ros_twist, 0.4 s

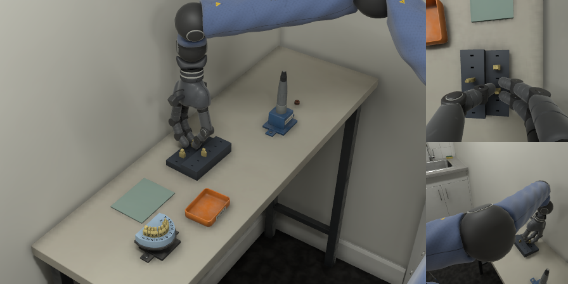R 894 -87 44, -12 12 -99, 99 13 -10, 6, tips 0 -14 176, 15 12 177, -15 15 178. Base. Camera -181 795 1126, 59 -52 -62, -67 -75 0

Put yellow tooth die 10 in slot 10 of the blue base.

twist: {linear: {x: -0.001, y: 0.000, z: 0.012}, angular: {x: 0.00, y: 0.00, z: 0.00}}
gripper: {position: 0.000}
thumb: {thumb_x: 0.000, thumb_y: 0.000, thumb_z: 0.000}
index: {index_x: 0.000, index_y: 0.000, index_z: 0.000}
middle: {middle_x: 0.000, middle_y: 0.000, middle_z: 0.000}
cmd_vel: {linear: {x: 0.000, y: 0.000}, angular: {z: 0.000}}
